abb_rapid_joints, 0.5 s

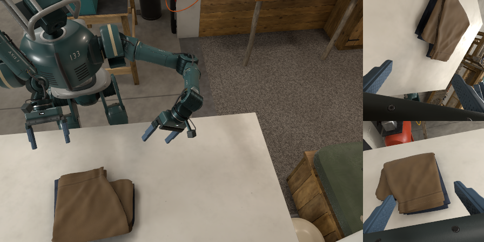R joints 170 -4 -142 133 83 -32 -52, 421 -77 259, 75 -5 -66, -7 -100 -1, 103. L joints 68 63 -48 87 -65 90 33, 490 290 223, 8 -66 -75, 11 -74 66, 105. Torso joints 350. Base. Camera 1024 226 1086, -55 17 -82, 29 96 0
T_ROB_R: MoveAbsJ [170.1,-4.1,-142.5,133.1,82.6,-31.9,-52.4], vmax, fine, tool0;
T_ROB_R: g_MoveTo 103.5;
T_ROB_L: MoveAbsJ [67.6,62.7,-48.5,86.9,-65.1,89.8,33.0], vmax, fine, tool0;
T_ROB_L: g_MoveTo 105.0;
Set_torso [349.6];
Set_base [0.0,0.0,0.0];

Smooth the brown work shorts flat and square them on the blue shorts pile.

Stop;
